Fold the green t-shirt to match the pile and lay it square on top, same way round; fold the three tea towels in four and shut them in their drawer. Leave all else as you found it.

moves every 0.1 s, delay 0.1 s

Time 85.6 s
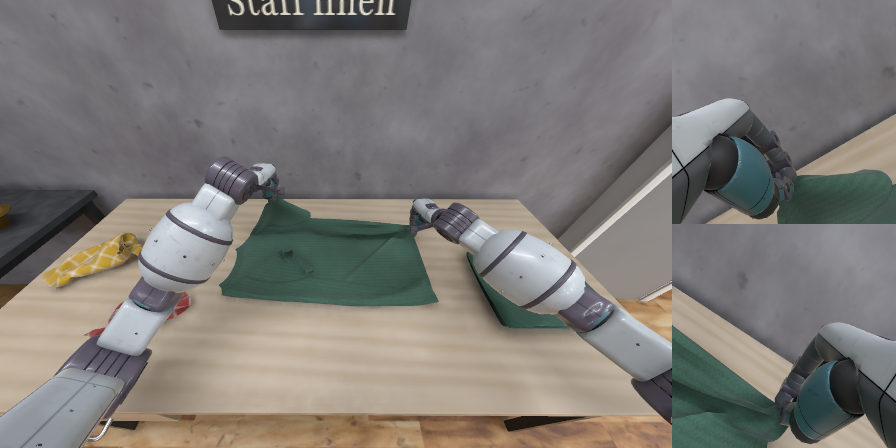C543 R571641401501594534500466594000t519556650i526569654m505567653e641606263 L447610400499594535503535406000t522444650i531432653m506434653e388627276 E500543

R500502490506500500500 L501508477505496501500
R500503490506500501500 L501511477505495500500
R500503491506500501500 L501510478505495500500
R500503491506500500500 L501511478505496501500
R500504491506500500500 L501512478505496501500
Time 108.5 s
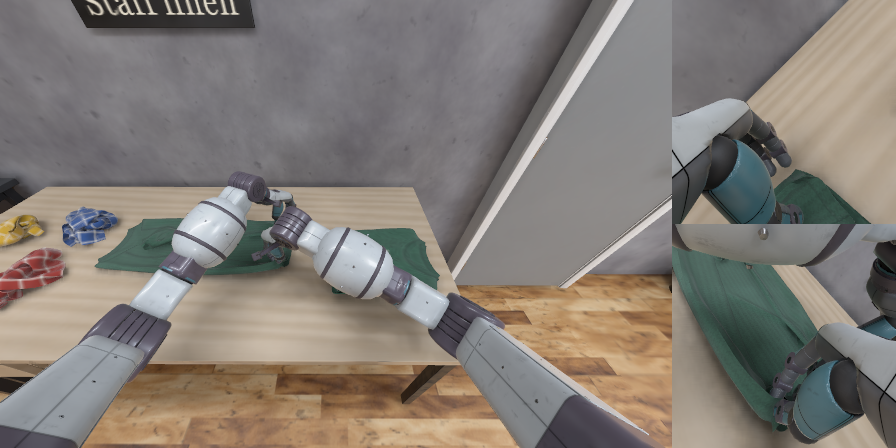C543 R451648369499600501442499582000t524556650i535569653m506566652e569624300 L449650418500600500465500406047t521476653i531408655m505409655e396619291 E500543

L500505500
L501505500500500500500m501500500
L500504500
L500503500
hold
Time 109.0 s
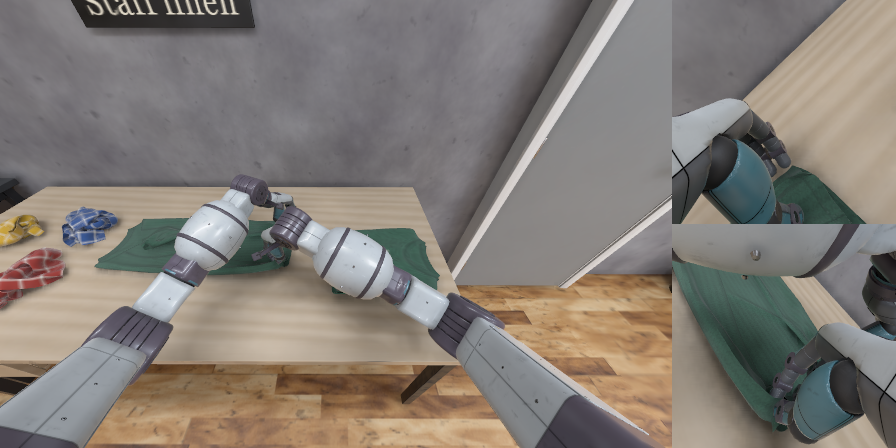C543 R451648369499600501442499582000t524556650i535569653m506566652e569624300 L448652418500600500466500406045t521475653i530410654m506410654e396619291 E500543

hold
hold
L500502500
L500506498502500499500
L499509497
L499511497
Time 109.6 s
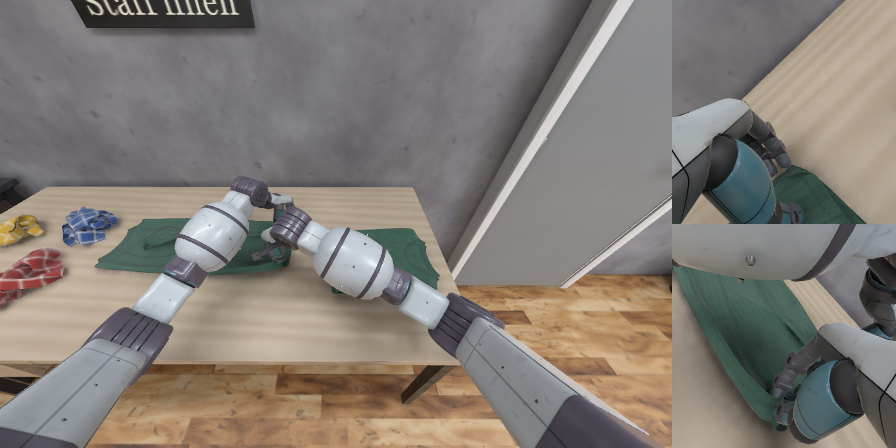C543 R451649369499600501442499582000t524556650i535569653m506566652e569624300 L448654418501600501466502406045t521475653i530409654m506410654e396621289 E500543

L500509500501500500500
L500508500t500498500i500501500m500501500
L500507500t501491499i500505499m500503499
L500506500t501485498i500509499m500505499
Lt501484498i500509499m500505499
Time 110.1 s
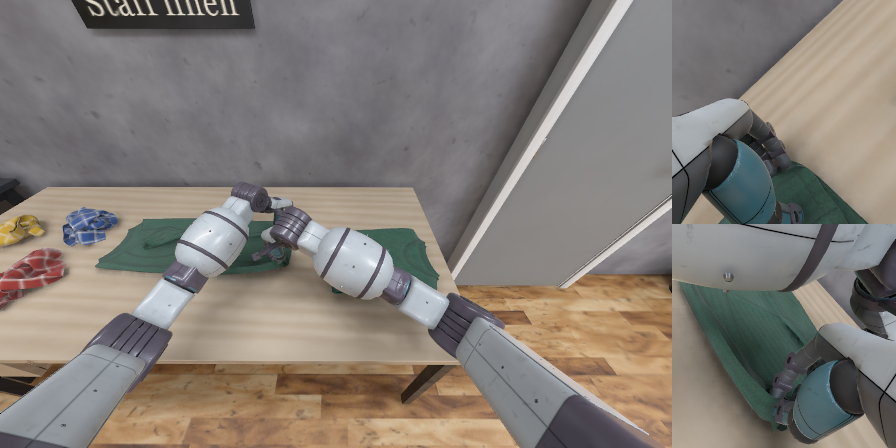C542 R451648369499600501442499582000t524556650i535569653m506566652e569624301 L448656418500600502466502406040t521472653i530413654m506411654e396622289 E500543

L500504501t501491499i500505500
Lt500497500i500501500m500502500
L500504500t500501501m500502501
hold
Lt500504501i500497501m500499501
L500505499t500506501
L499505498t500507501i500496501m500498500
